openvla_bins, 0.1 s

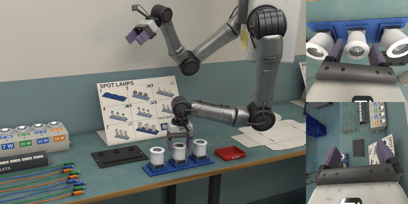R -79 -270 1630, -68 70 -23, -48 -18 86, 94. L 108 183 1553, -1 95 31, -98 5 -18, 69. Base. Camera 746, 1 -95 -31

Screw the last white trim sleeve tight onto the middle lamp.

128 128 128 128 128 128 255 128 128 128 128 128 128 150 128 128 128
